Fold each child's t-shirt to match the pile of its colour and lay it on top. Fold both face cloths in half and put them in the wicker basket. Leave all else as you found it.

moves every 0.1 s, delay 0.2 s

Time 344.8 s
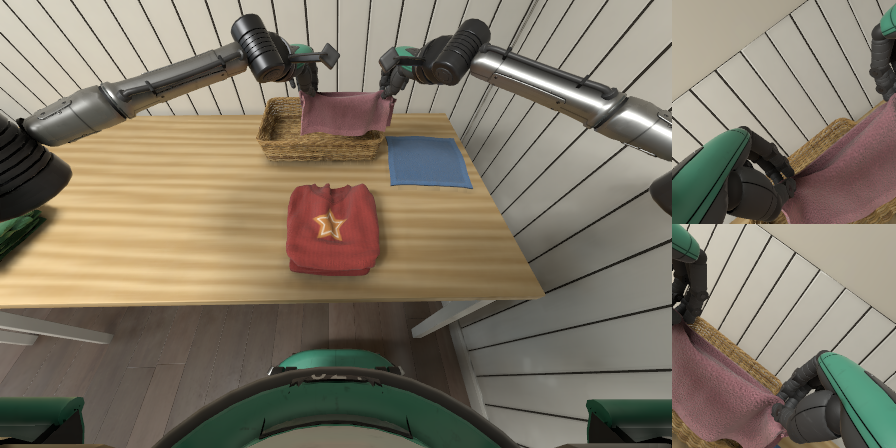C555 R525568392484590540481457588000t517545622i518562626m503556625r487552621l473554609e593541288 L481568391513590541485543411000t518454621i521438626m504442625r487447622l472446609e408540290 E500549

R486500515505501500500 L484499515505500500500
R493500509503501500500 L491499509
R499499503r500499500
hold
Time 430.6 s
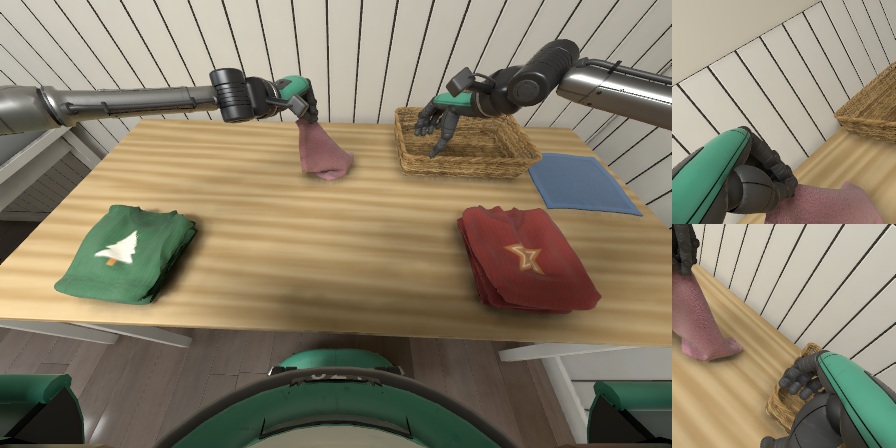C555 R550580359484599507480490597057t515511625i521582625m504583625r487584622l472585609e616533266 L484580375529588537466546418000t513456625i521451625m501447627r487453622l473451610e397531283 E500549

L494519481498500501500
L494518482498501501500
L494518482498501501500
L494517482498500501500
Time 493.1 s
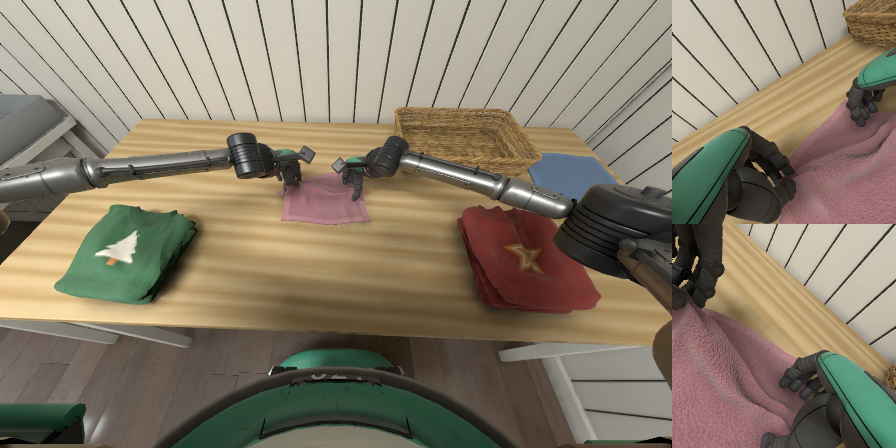C555 R510623364490599499472498596041t516524624i521577625m504584625r487583621l472584610e586562287 L472612357516598508497509400002t518455621i521438626m503438625r488445621l473443609e395545281 E500549

Rt499500500i500497500m500494500r500493500l500494500
R501501499500500501500t499490503i500502501
Rt499481503i500509501m500503501r500504500l500504500
Rt499487503i500504501m500499501r500499500l501500500
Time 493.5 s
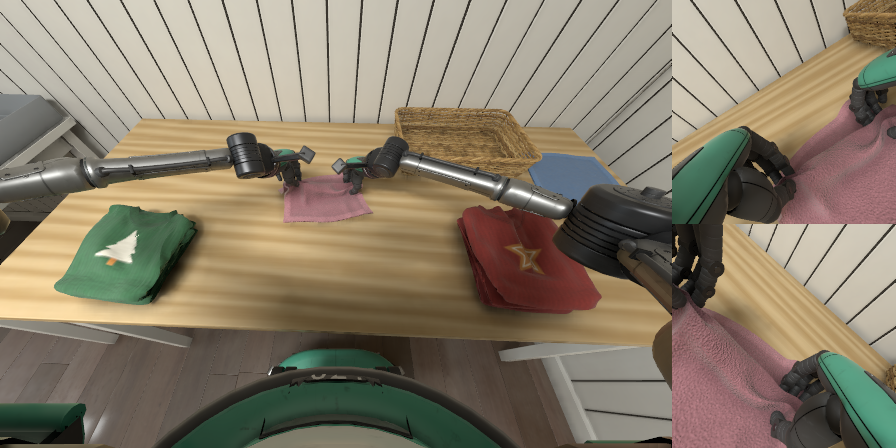C555 R510623364489599500472497596024t516533622i521569624m504575624r487574621l472576610e587562286 L472612356516598508497508400002t518455621i521438626m503438625r488445621l473443609e395544280 E500549

Rt499487501i500505500m500502501r500502500l500502500
R500502499t499493501i500500501m500500501r500499500l500498500
Rt500494501
R500502499500500500500t500498501l500501500
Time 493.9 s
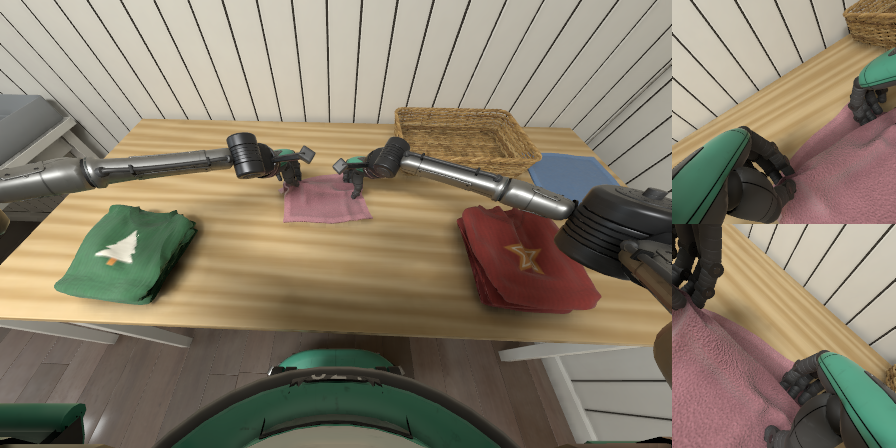C555 R510623364489599500472497596041t515519624i521575625m504575625r487576621l472578610e587562286 L472612357516598508497508400002t518455621i521438626m503438625r488445621l473443609e395544280 E500549

Rt500502500i500498499r500495500l500496500
Rt501512498i500494498m500497499r500494500l500494499
Rt502522495i500489497m500494498
R501503499501501500500t503530491i500486497m500491498r500497500l500497500
Rt502526490i500486496m500491498r500497500l500497500
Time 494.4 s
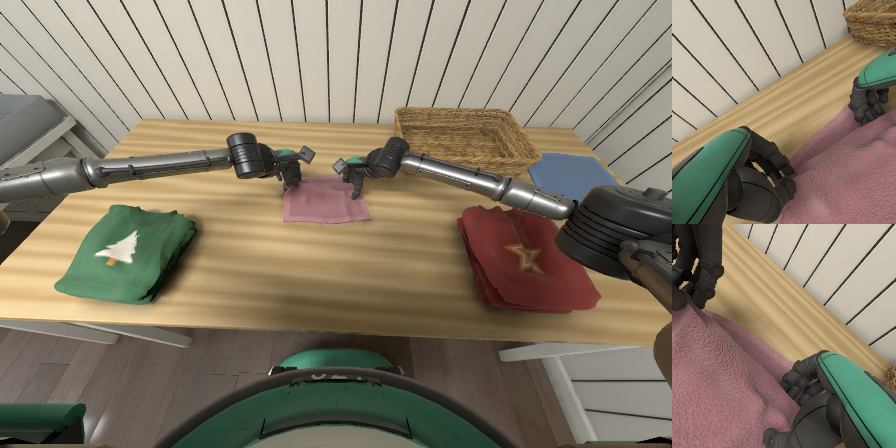C555 R510623364489599500472497596033t515524624i521571624m504573625r487571621l472572609e587562286 L472612357516598508497508400002t518455621i521438626m503438625r488445621l473443609e395545281 E500549

Rt501516494i500490498m500492499r500495500l500495500
Rt500510497r500495500l500495500
Rt500508498m500495500r500496500l500496500
Ri499491498m500495500r500496500l500496500
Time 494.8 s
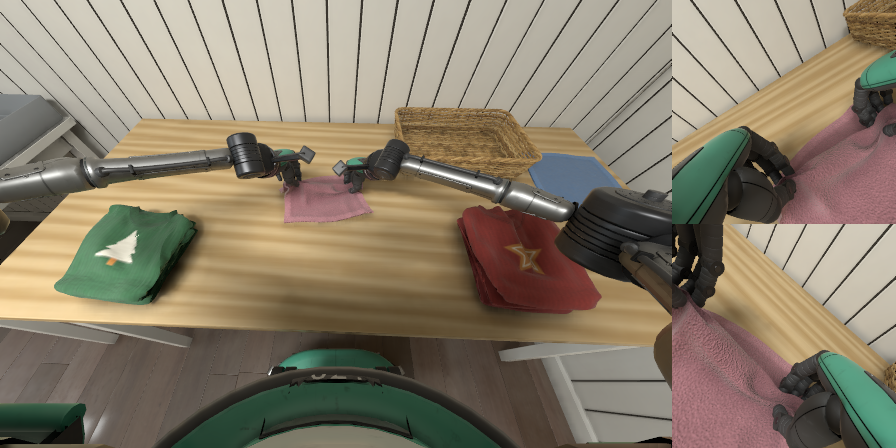C555 R510623364489599501473495596006t517543619i521562623m504565623r488565621l472568609e587562286 L472612356516598508497508400002t518455621i521438626m503438625r488445621l473443609e395544280 E500549

Rt500507498l501496500
Ri499490498m500495499r500497500
R500501499500500500500t500509497r500497500l500497500
Rt501513494i500488496m500494498
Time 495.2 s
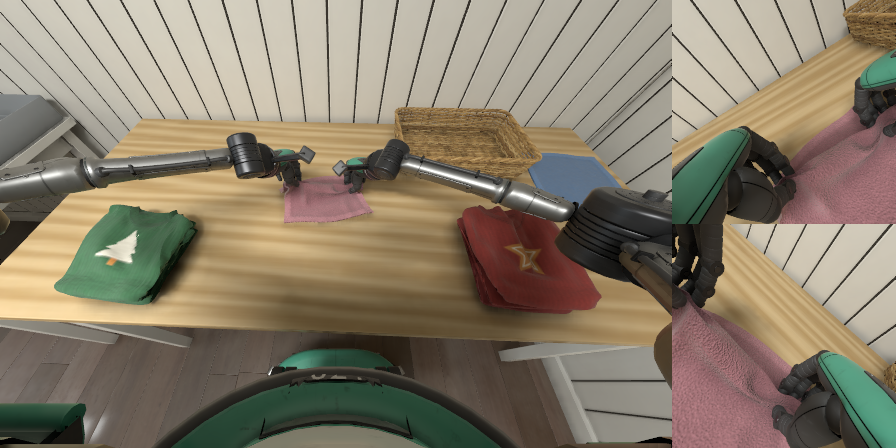C555 R510623364488599502473495596005t517542620i521562624m504563624r488561621l472563609e587562286 L472612356516598508497508400002t518455621i521438626m503438625r488445621l473443609e395544280 E500549

Rt501515494i500487496r500498500l500498500
Rt502521490i500484494m501492498
R501501500500500500500i499483494
Rt502522489i499482494m500491498r500498500l500498500
Ri499482493m500491497r500498500
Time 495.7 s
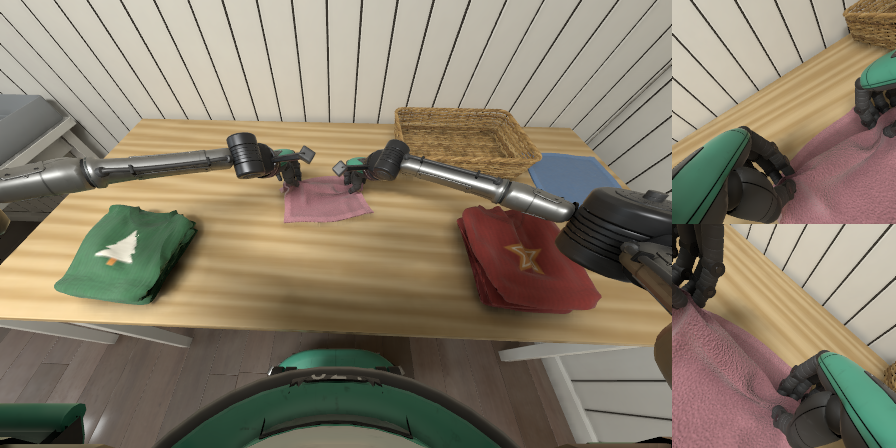C555 R510623364488599502473495596003t517543621i521561625m504561624r488558621l472560609e587563286 L472612356516598508497508400002t518455621i521438626m503438625r488445621l473443609e395544280 E500549

Rt502523488i500481493m500491497r500497500l500498500
R500502499500500500500t502524488m501491497l500498500
hold
Rt502525487m500490496r500498500
Ri497481492l500499500
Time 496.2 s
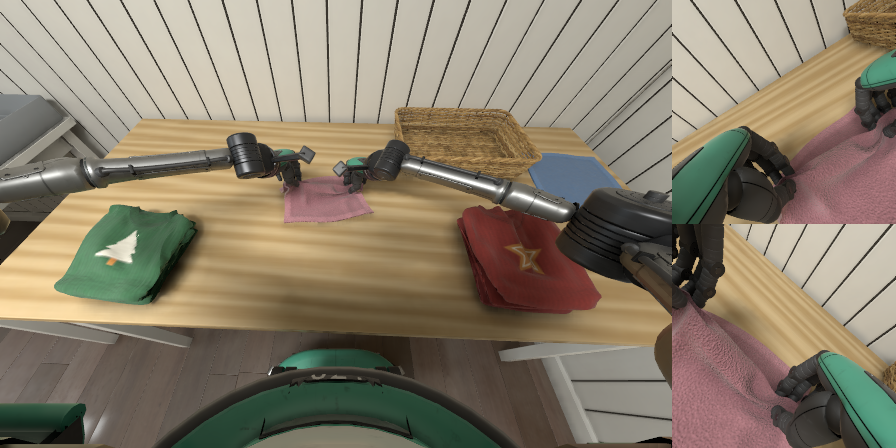C555 R510623364488599503473494596003t518543621i523560625m505560625r488556622l472557609e587563286 L472612357516598508497508400002t518455621i521438626m503438625r488445621l473443609e395544280 E500549

hold
hold
R501502500
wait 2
R501499500500500500500t502525487 L500499500
R501497500500499500500
R501495500500499501500r500499500 L500498500500499500500
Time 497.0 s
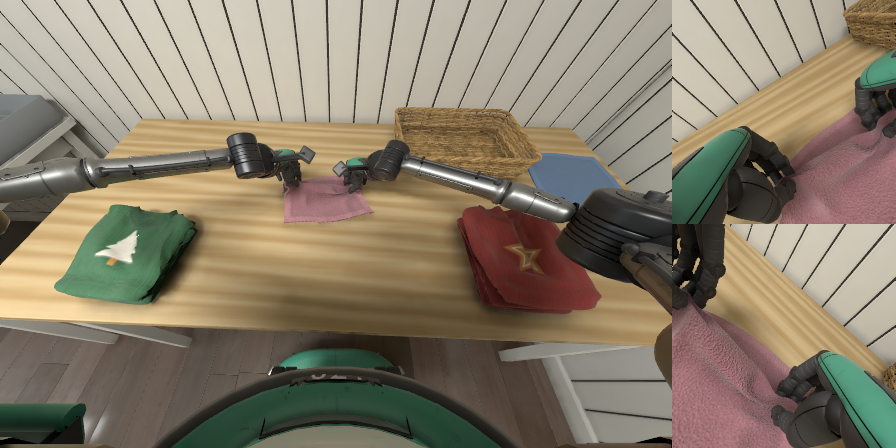C555 R510623364488599503472494596002t517543621i522560625m503560625r487554622l472556609e588563286 L472612356516598508497508400002t518455621i521438626m503438625r488445621l473443609e395544280 E500549

R501492500501499501500i498480492e504494501
R501490500501498501500m501490496 L500498500
R500490500 L499498500500499501500
R501489501500499501500t503526487l500499500 L499497500
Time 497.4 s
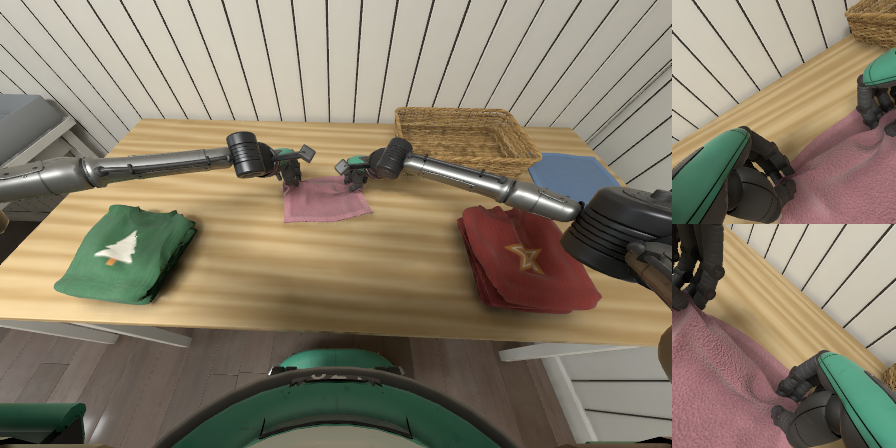C555 R510620364487599503471493595002t517543622i521560625m503559625r487554622l472556609e589560285 L471611356516598508498508400002t518455621i521438626m503438625r488445621l473443609e395544280 E500549

R501489500500499501500
R501489500m501490496r500499500 L500498500500499500500
R500489500501498501500i499479492 L500497500
R501488500m501489496 L500496500500499501500
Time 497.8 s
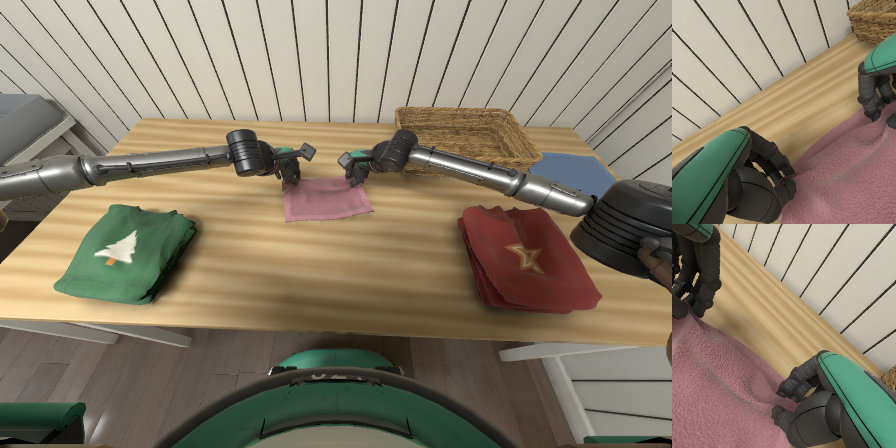C555 R510616364486599503469493595002t517543622i520560626m503559625r487554622l472555609e590559285 L471611356515599508499508400002t518455621i521438626m503438625r488445621l473443609e395544280 E500549

R501487500t503526486r500499500l500499500 L499497500500499501500
R501487500500499501500t503527486i501478491r500498500 L500497500
R501487500 L500496500500499500500
R502487501502500500500 L500494500502500501500
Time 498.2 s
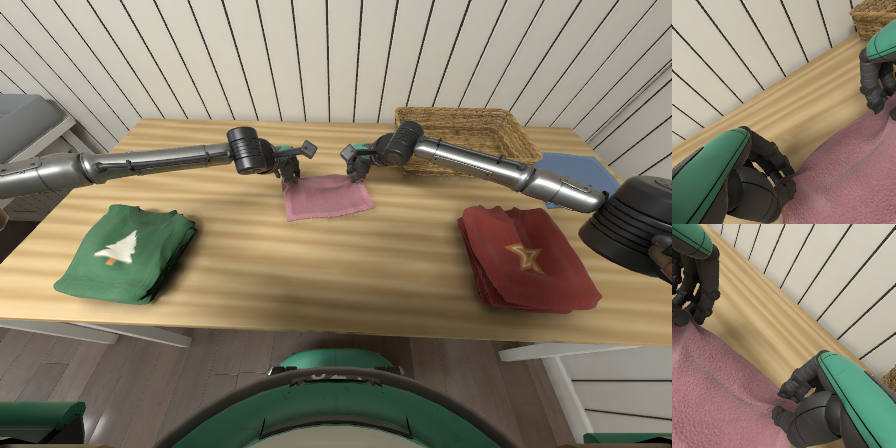C555 R511611364485599504467492594002t516543622i518560626m503559625r487553622l472554609e592557285 L471609357514599508500508400002t517455621i521438626m503438625r488445621l473443609e395543281 E500549

R502486501503501500500 L500492501503501501500
R502485502504501501500m502489495 L500490503503501500500
R502483503504501501500 L501487505504502500500
R502483505503502501500 L502485506504502501500e500492501
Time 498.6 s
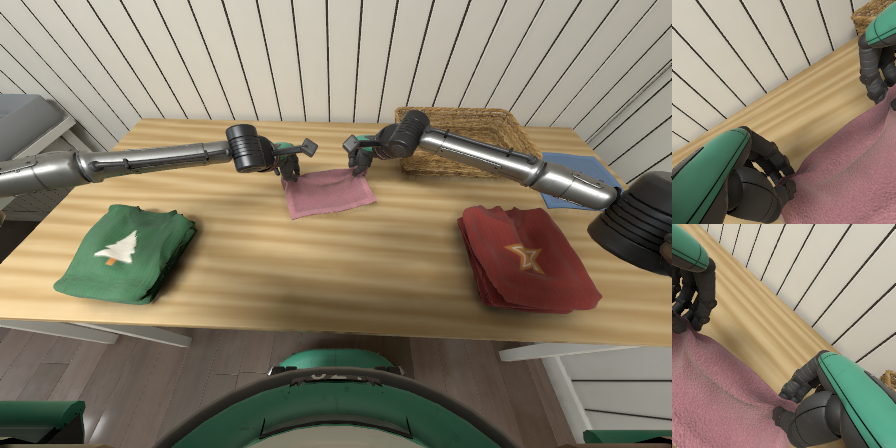C555 R511605364484599507468489594002t515543622i517560626m503559626r487552622l472554609e594555284 L471606357513599511500511401002t518455621i521438626m503438625r488445622l473443609e394543280 E500549

R502482506503502500500 L502482507503501501500
R503482506504502500500e502492501 L503480509503501500500t502476487
R503482506504501500500 L503480510504502500500
R503482508504501501500 L502479511504502501500
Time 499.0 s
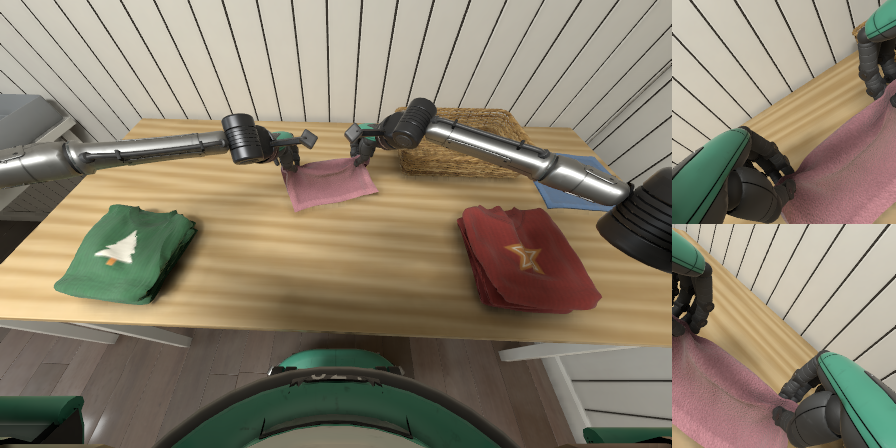C555 R512598367484598512470483594002t515543622i517560626m503559626r487552622l472554609e595553285 L472600360512598516497516401002t518455621i521438626m503438625r488445622l473443609e395540281 E500549

R503483509503502501500 L502479511504502501500
R504483509503502500500 L502480512504502500500l500501500
R503483509504502500500 L502481512504502500500
R503484509504502501500 L502482512504501500500
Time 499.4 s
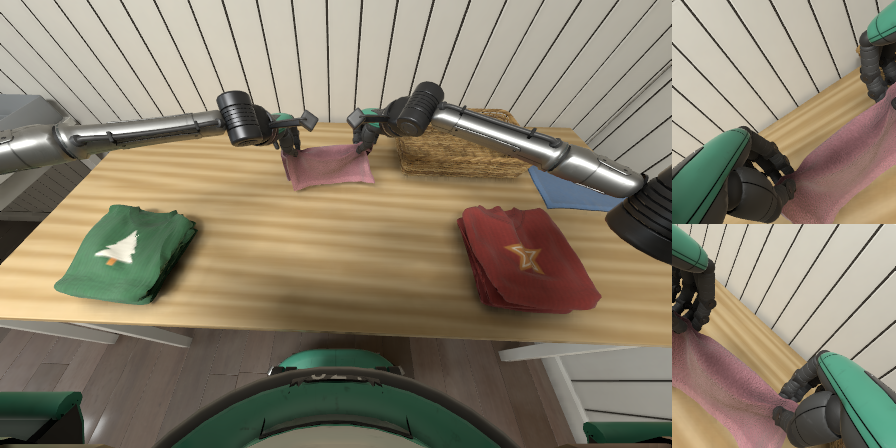C555 R513590370483597518472478594002t515543622i517560626m503559626r487552622l472554609e595551285 L473591365512597521494522403001t518455621i521438626m503438625r488445622l473443609e395537282 E500549

R502485509504502501500 L502483512504501500500
R502486510504501500500 L502485513504502501500e505493504
R502487512505501500500 L502487515504502501500e506493505
R503486515505502500500 L502487517505501500500
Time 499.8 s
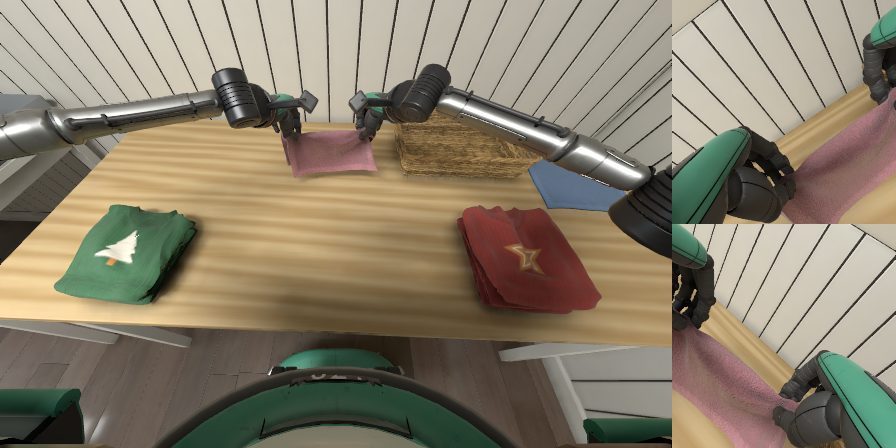C555 R515583375483596524475473593002t515543622i517560626m504559626r487552622l472554609e594549286 L474583371513596527492528404001t518454621i521438626m503438625r488445622l473444609e397535283 E500549

R503487517505502500500 L502487519505501500500
R502487518505502500500t504527486 L502486521505502500500
R503488519505502501500e494494505 L501487522505502500500
R503488520505501501500 L502488523505501500500
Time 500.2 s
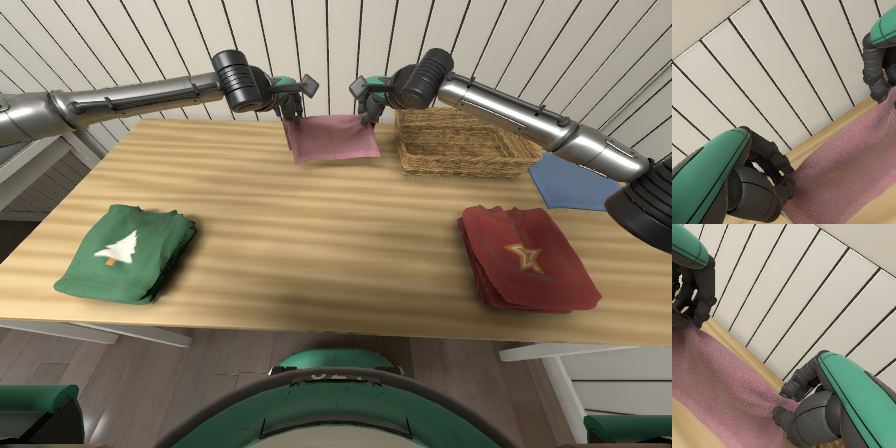C555 R516578382484594531477466591002t515543622i517560626m504559626r487552622l472554609e592548288 L475578379512594533489534407001t518454621i521438626m503438625r488445622l473444609e400534286 E500549

R503488521505501500500 L502488523505501500500
R502490520505502500500 L502489522505501500500
R502490519505502500500 L501489522505502500500
R502490518505502500500 L501491520505502500500
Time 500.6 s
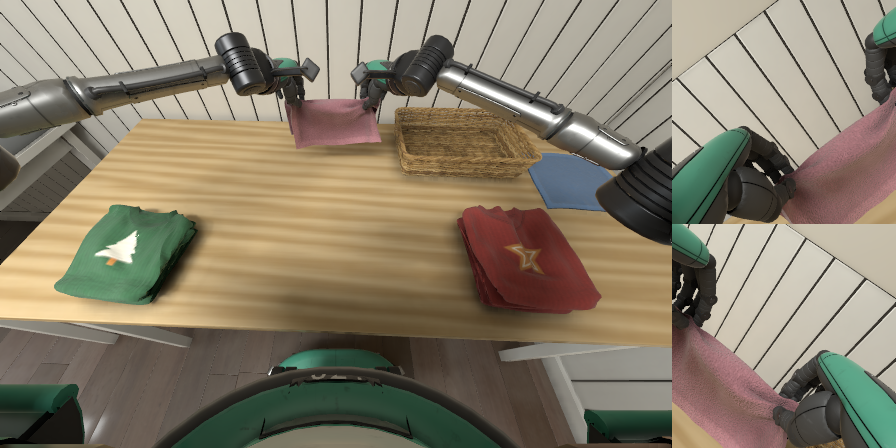C555 R517573391484591537479460589002t515543622i517560626m504559626r487552622l472554609e588547290 L475573390513591539487540409001t518454621i521438626m503439625r488445622l473444609e405534289 E500549

R502491516505502500500 L501492517505501500500e509497505
R502493513505502501500 L501493514505501500500
R502494510505502501500 L501493511505501501500
R501496505 L500496506m501511496
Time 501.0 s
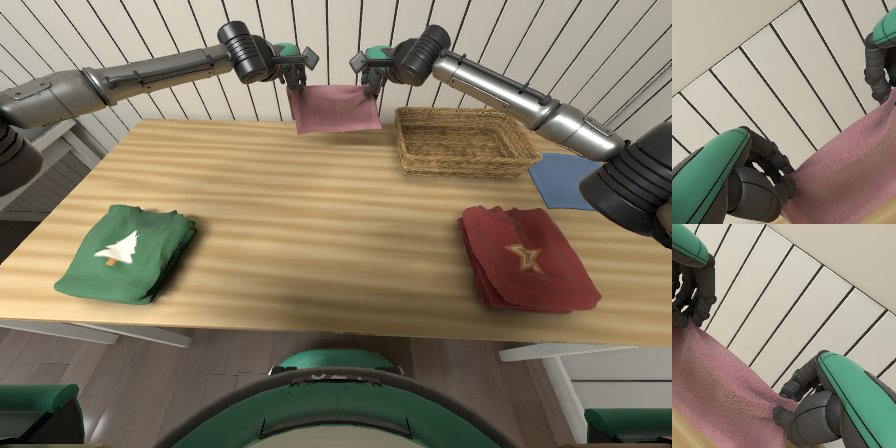C555 R518569399485589544482454587002t515543622i517560626m504560626r487552622l472554609e585546292 L476569398514589544485546413001t518454621i521437626m503439625r488445622l473444609e409533291 E500549

hold
hold
Lt501476487i499522491
hold
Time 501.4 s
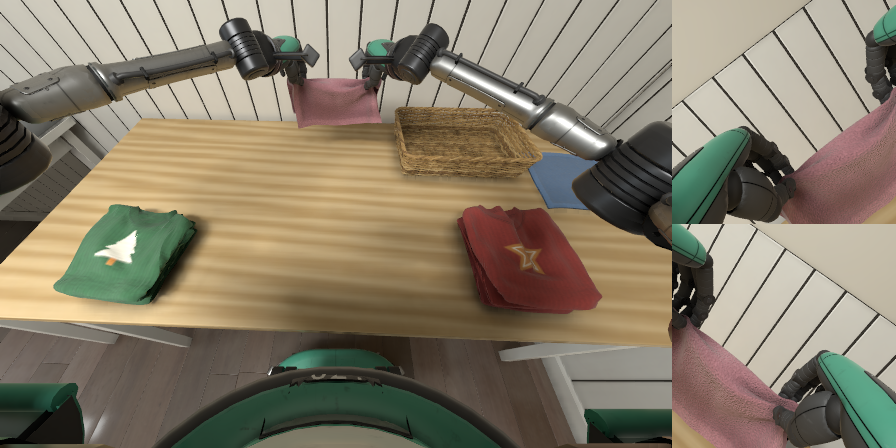C555 R518567401484587547483451585002t515543622i517560626m504560626r487552622l472554609e584547292 L476567401514587547484549414000t518454621i521437626m503439626r488445622l473444609e410533292 E500549

hold
Lm501510495r500501500l500501500
hold
Lm501509496
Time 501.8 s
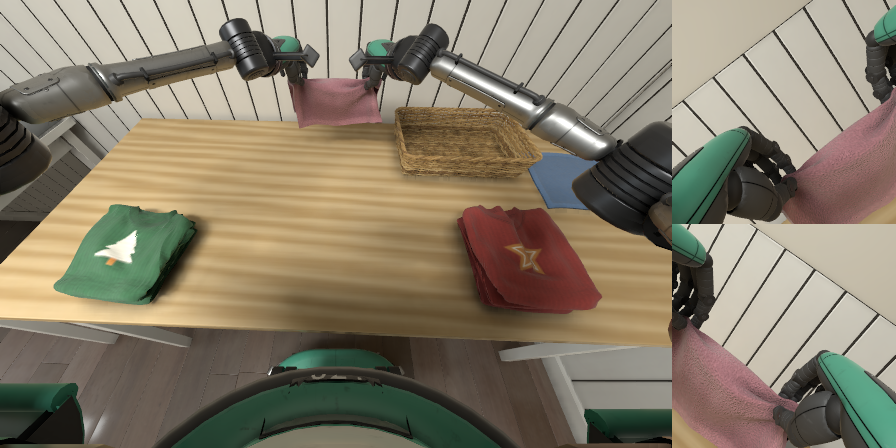C555 R518567401485587547483451585002t515543622i517560626m504560626r487552622l472554609e584547292 L476567401514587547484549414000t520454621i524438626m503441625r488445621l473444609e410533292 E500549

hold
hold
hold
hold
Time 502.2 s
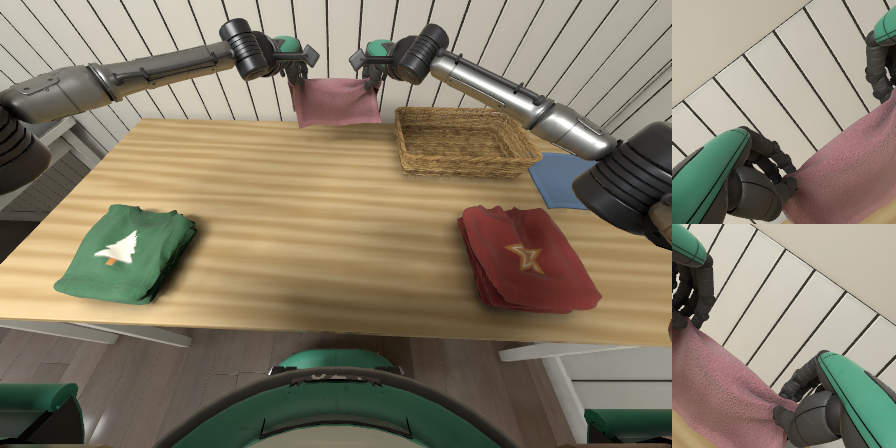C555 R518567401485587547483451585002t515543622i517560626m504560626r487552622l472554609e584547292 L476567401514587547484549414000t520454621i524438626m503442625r488446621l473444609e410533292 E500549

hold
B500496500
B500488499
L502499499500501500500 B501478499
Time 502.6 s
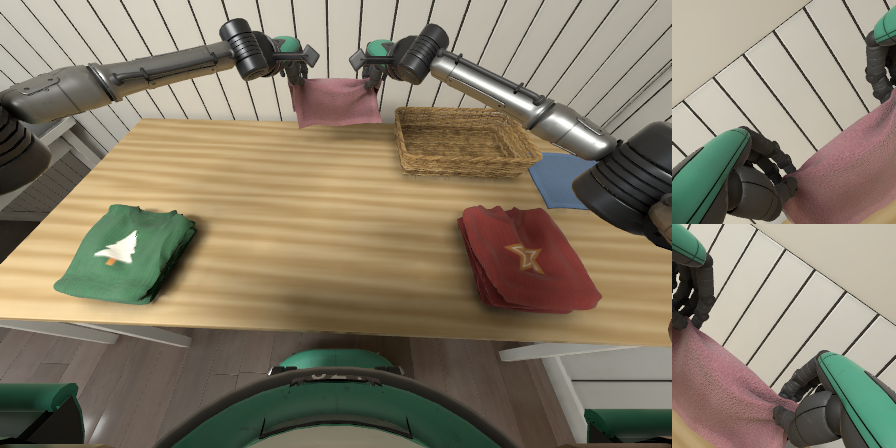C555 R518567401485587547483451585002t515543622i517560626m504560626r487552622l472554609e585547292 L476567401514587547484549414000t520454621i524438626m503442625r488446621l473444609e410533292 E500549

B501469499
B501461498
B501455497
B501449497
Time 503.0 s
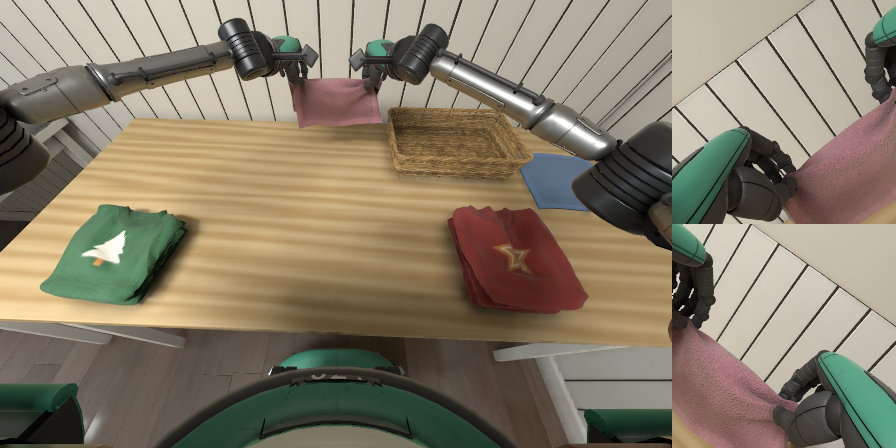C555 R518567401485587547483451585002t515543622i517560626m504560626r487552622l472554609e587547292 L476567400514587547484549414000t520454621i524438626m503442625r488446621l473444609e413533292 E500549

B501443497
B501439497
B501437497
B501437497
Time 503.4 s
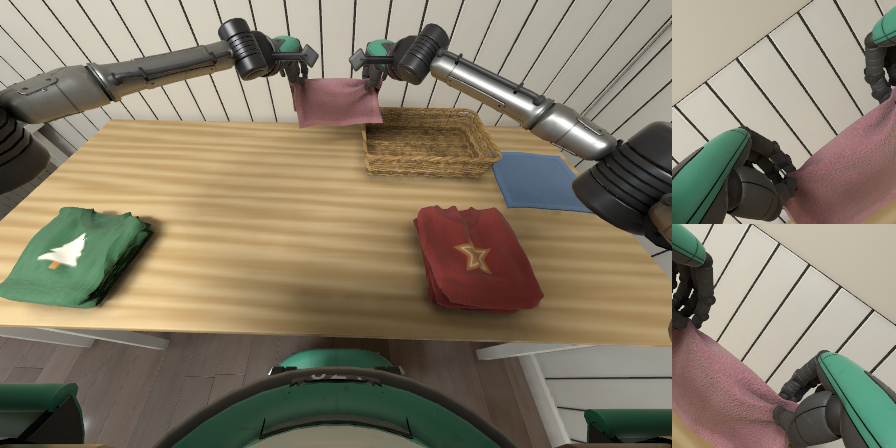C555 R518567401485587547483451585002t515543622i517560626m504560626r487552622l472554609e589547292 L476567400514587547484549414000t520454621i524438626m503442625r488446621l473444609e414533292 E500549

B501437497
B501439497
B501442497
B501446497
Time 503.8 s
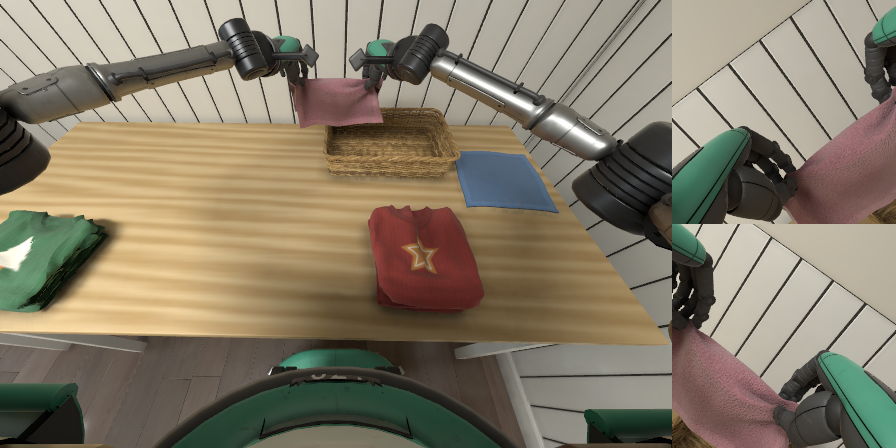C555 R518567401485587547483451585002t515543622i517560626m504560626r487552622l472554609e588547292 L476567400514587547484549414000t520454621i524438626m503442625r488446621l473444609e413533292 E500549

B501452497
B501459498
B501466498
L497500500 B501475499
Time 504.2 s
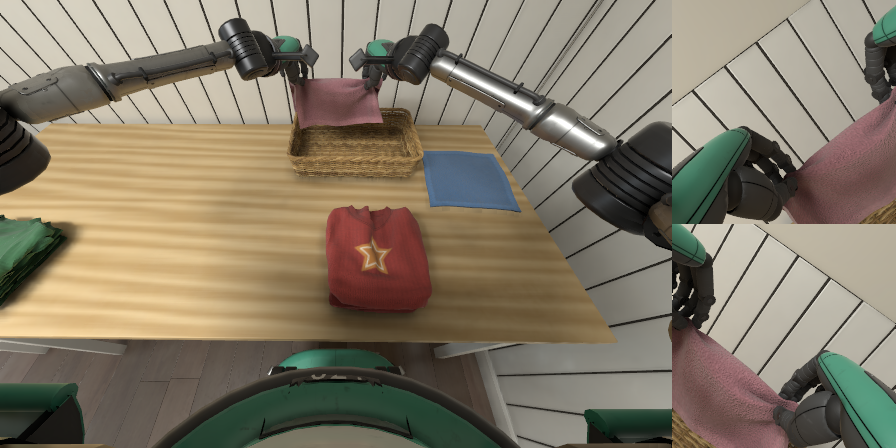C555 R518567401484587547483451585002t515543622i517560626m504560626r487552622l472554609e586547292 L476567400514587547484549414000t520454621i524438626m503442625r488446621l473444609e411533292 E500549

B500484499
hold
hold
hold
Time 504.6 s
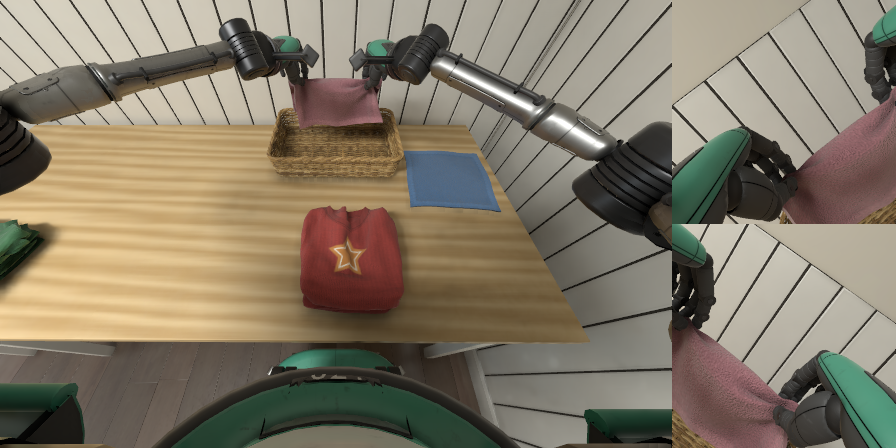C555 R518567401484587547483451585002t515543622i517560626m504560626r487552622l472554609e584547292 L476567400514587547484549414000t520454621i524438626m503442625r488446621l473444609e409533291 E500549

hold
hold
hold
hold
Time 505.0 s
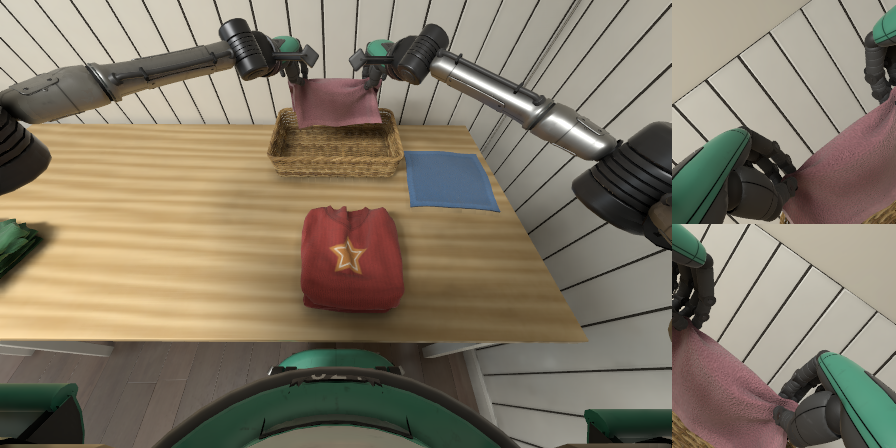C555 R518567401485587547483451585002t515543622i517560626m504560626r487552622l472554609e585547292 L476567401514587547484549414000t520454621i524438626m503442625r488446621l473444609e410533292 E500549

hold
hold
hold
hold
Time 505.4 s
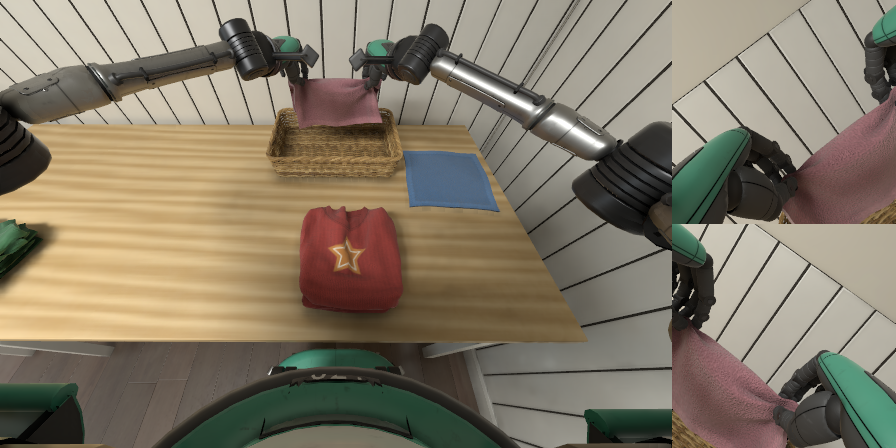C555 R518567401485587547483451585002t515543622i517560626m504560626r487552622l472554609e584547292 L476567400514587547484549414000t520454621i524438626m503442625r488446621l473444609e410533292 E500549

hold
hold
R500503504502500500500 L499503504502500500500
R499507509503500500500 L499506509503500500500
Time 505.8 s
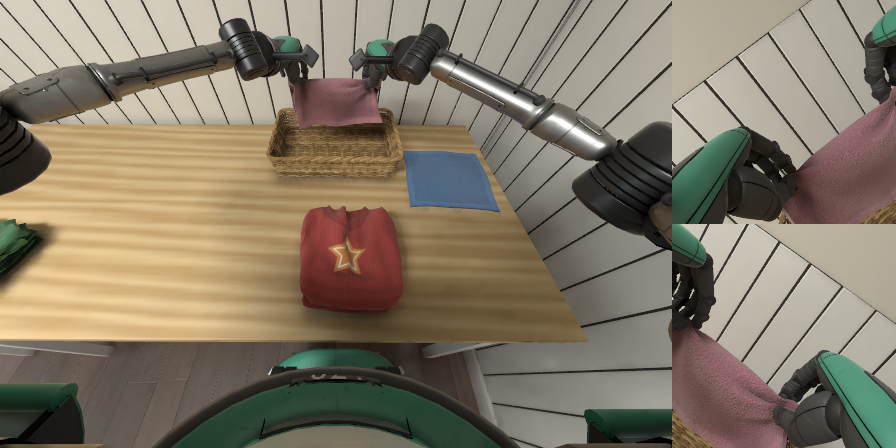C555 R518567401485587547483451585002t515543622i517560626m504560626r487552622l472554609e584547292 L476567400514587547484549414000t520454621i524438626m503442625r488446621l473444609e410533292 E500549

R499510513503500500500 L499510513503500500500
R500512515504501500500 L499511516504500500500
R499514517504500500500 L499513518504500500500
R499514519504500500500 L499513519504500500500
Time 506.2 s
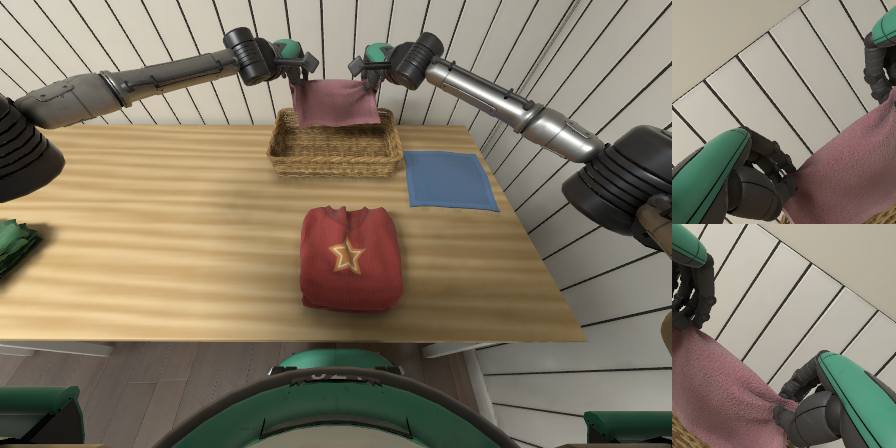C555 R518570405485585550483448583002t515544622i517560626m504560626r487552622l472554609e581549293 L476571405514585550484552416000t520453621i524437626m503442625r488446621l473444609e413537293 E500549

R499514519504501500500 L499514519504500500500
R499516518504501500500 L499515519504500500500
R499516516504500500500 L499515517504500500500
R499515514504500500500 L499515514504500500500
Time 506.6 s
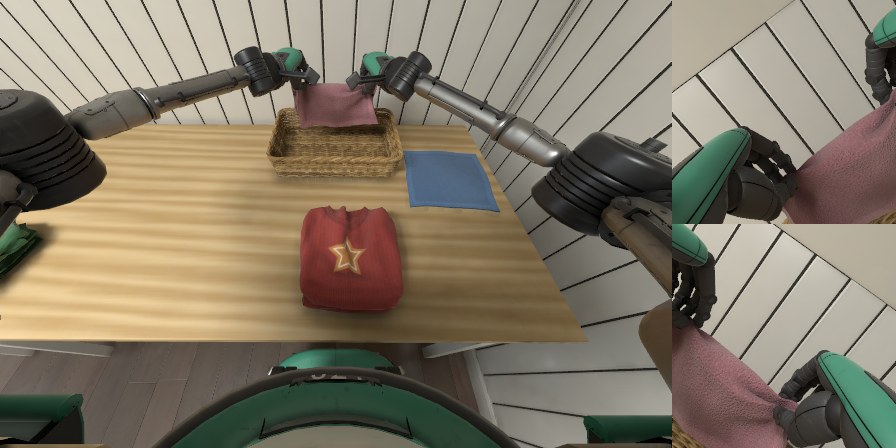C555 R517577414485582555483443581002t515544622i517560626m504560626r487552622l472554609e572552295 L476577414514582555483557419000t520453621i524437626m503442625r488446621l473444609e421542296 E500549

R499515510504500500500 L499514510504500500500
R500514506504501500500 L499514506504500500500
R500513502 L499513502
R500513500 L500512500
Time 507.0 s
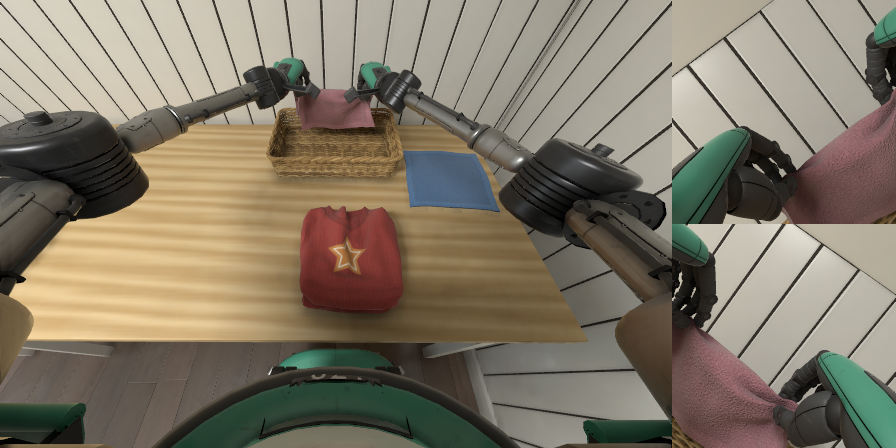C555 R517583419485579559483439577002t515544622i517560626m504560627r487552622l472554609e565556296 L475583419514579559483561422000t520453621i524437626m503442625r488446621l473444609e428548296 E500549

R500511499m501487494 L500511500
R501512499 L500512500
R501512500 L500511500
R500511500500500500500l500499500 L500512499
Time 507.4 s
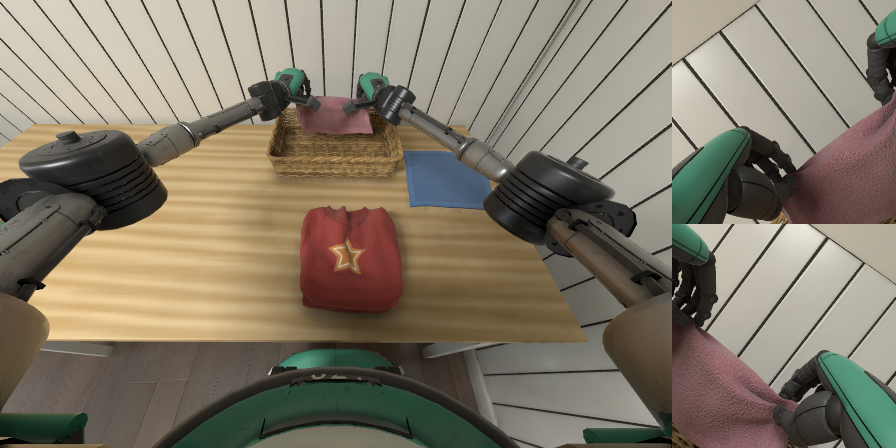C555 R517589420485578560484438577002t515544622i517561626m503560627r487552622l472554609e563559295 L475589420514578560484562423000t520453621i524437626m503442625r488446621l473444609e430552296 E500549

R500509498498500500500 L500510498498500500500
R500508496496500500500 L500508497497500500500
R501506495496500500500 L500506495496500500500
R500507492496500500500 L500507492495500500500
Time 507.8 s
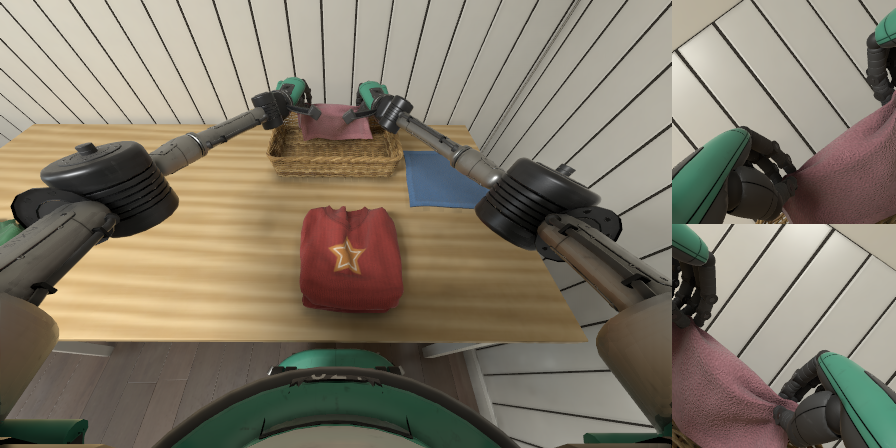C555 R517594419485580559484440578002t515544622i517561626m503560627r487552622l472553609e562559295 L475594419514580559484560422000t520453621i524437626m503442625r488446621l473444609e431554296 E500549

R499507490496500500500 L500506490495500500500e489492500
R500507489495500500500e512497499 L500507489495500500500e488493499
R500507489495500500500 L500508489496500500500e490495499
R501507490495500500500 L500508489495500500500e492496499
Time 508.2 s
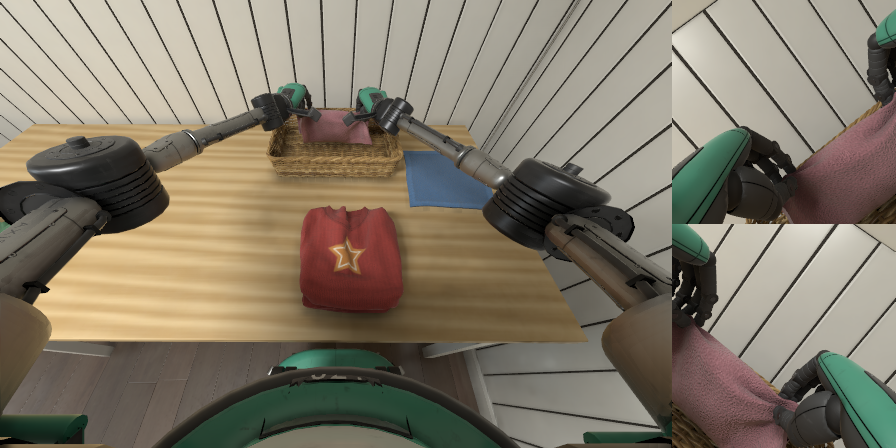C555 R517597416485583553484445582002t515544622i517560626m503560627r487552622l472553609e566559295 L475597416514583553484555418000t520453621i524437626m503442625r488446621l473444609e427551296 E500549

R500509490494500500500 L500508489494501500500
R500508490493500500500 L500509490493501500500
R500509491493500500500 L500510491492500500500
R499510491493499500500 L500510491492500500500
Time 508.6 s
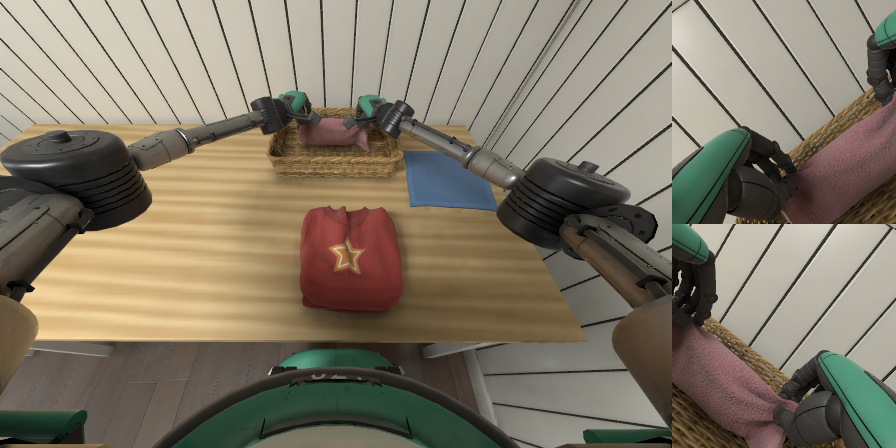C555 R517601411486588546484452586002t515543622i517560626m503560626r487552622l472553609e569558294 L475601411515587546483548414000t520453621i524437626m503442625r488446621l473444609e424549295 E500549

R500510491492500500500 L500510491492500500500
R500510491492500500500 L500509491493500500500
R500510491492500500500 L501510491493500500500
R501509491493500500500 L500510491492500500500
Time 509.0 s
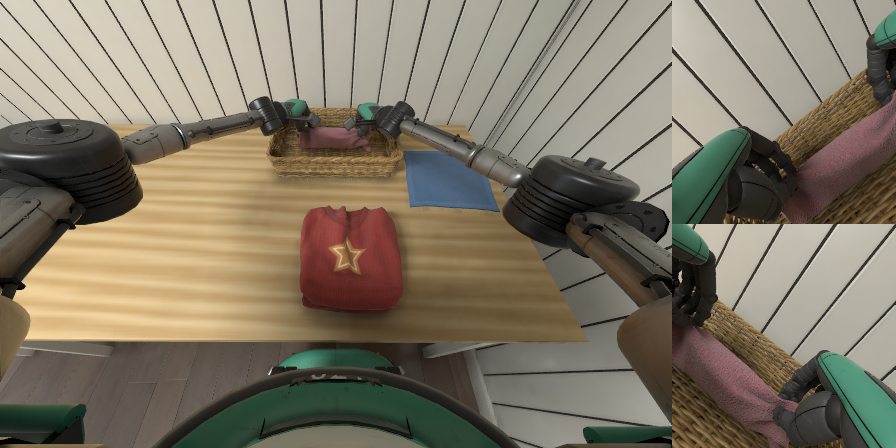C555 R517606407485592536483462591002t515543622i517560626m503559626r487552622l472553609e570557294 L475606407515592536484538409000t520454621i524437626m503442625r488446621l473444609e424547296 E500549

R501509492493500500500 L500509492492500500500e503494501
R500510492493500500500 L500509492493500500500e502495501
R499510492494500500500 L500510492494500500500
R500510492494500500500 L500510492494500500500
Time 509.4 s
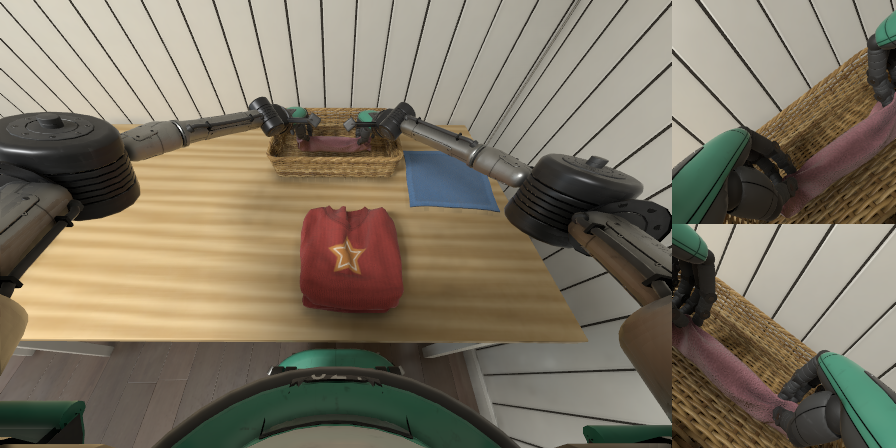C555 R517611403485596526483472594002t515543622i517560626m503559626r487552622l472553609e570557295 L475611403515596526484528405000t520454621i524438626m503442625r488446621l473444609e425545296 E500549

R500509493494500500500i503478491 L500510493494500500500
R500509493494500500500t505528485 L500510493494500500500
R500509494494500500500 L500509493494500500500
R500508495494500500500r500499499 L500507494494500500500
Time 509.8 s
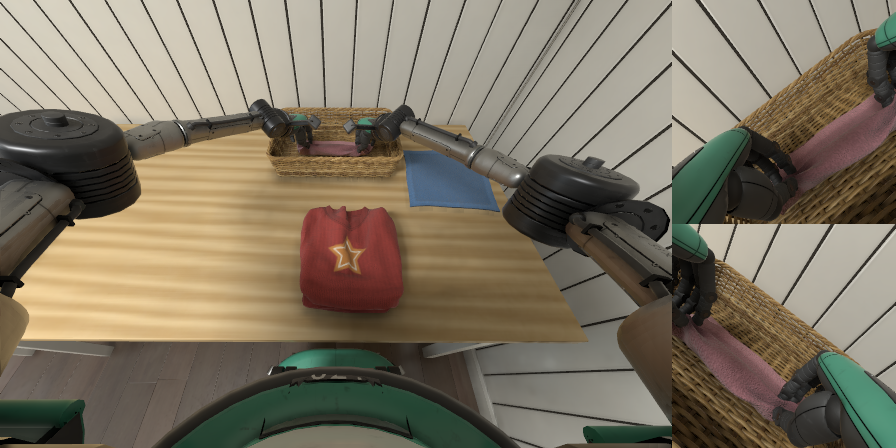C555 R517615399485597517483480597002t515542622i518560626m503559626r487552622l472553609e569558294 L475615399515597517484519403000t520454621i524438626m503443625r488446621l473444609e426546296 E500549

R500507496494500500500 L500506495494500500500
R500506496494500500500 L500505496494501500500t500475486
L500503498
hold
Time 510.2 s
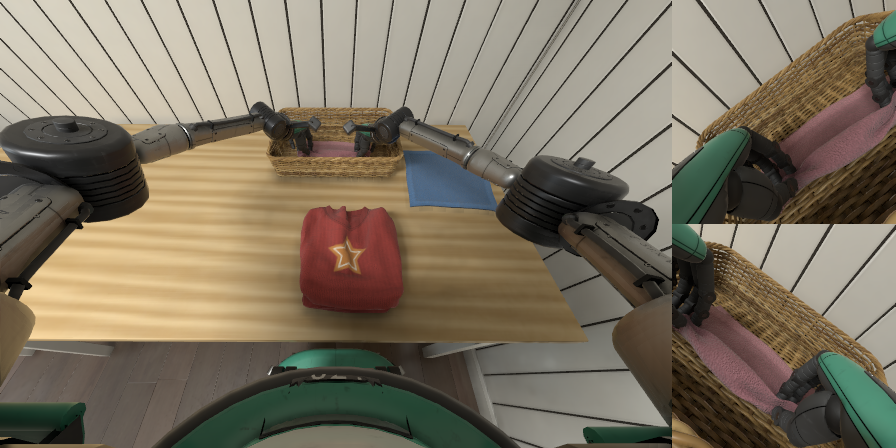C555 R517618397485599508483489598002t516542622i519559626m504559626r487552622l472553609e566558295 L475618397515599508484511402000t520454622i524438626m503443625r488446621l473444609e428548297 E500549

hold
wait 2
R501501499t503528485 L500498500t499477489i496520493m501507497
R501499499t502521491i501483494m501491496r500501500l500502500 L500497500t498481491i496518494m501506498
R500498500t500505498i502492497m500496498r500505500l500505500 L500497500t497488494i496514495m501504498r500499500l500499500
